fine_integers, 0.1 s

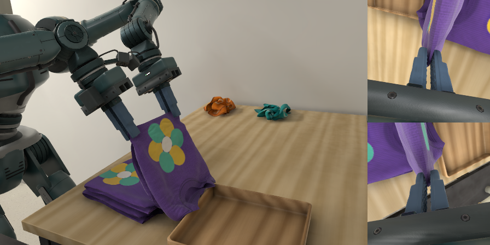R 530 -77 991, 49 14 -86, 87 -7 48, 7. L 542 76 988, 48 -8 -88, -87 6 -48, 7. Base. Camera 904 -556 1203, -44 84 -31, 89 45 -4
53042,-7743,99064,20208,19576,6784,706,54196,7640,98814,-18831,20456,-5692,726,0,0,0

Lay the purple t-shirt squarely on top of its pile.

50653,-7639,97152,20063,19467,6949,723,51764,7834,96902,-18705,20334,-5858,730,6,13,1
